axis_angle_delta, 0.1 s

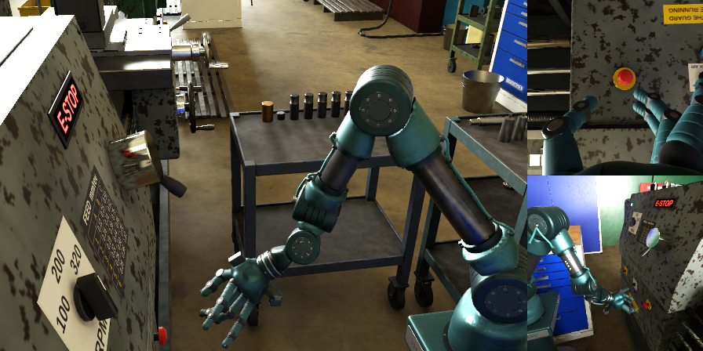R 610 -146 879, 84 0 -54, 0 100 0, 53, tips 0 -36 144, 35 102 129, 12 35 146, -12 35 147, -35 102 129. Camera 640 715 1685, -15 -86 -49, -99 17 1

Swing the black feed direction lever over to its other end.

position: -0.4 0.3 5.4; rotation: -0.03 1.00 0.00 2.5; gripper: 5.4; thumb: 0.0 -0.1 0.0; index: 0.0 -0.1 0.1; middle: 0.0 0.0 0.0; ring: 0.0 0.0 0.0; little: 0.0 -0.1 0.1
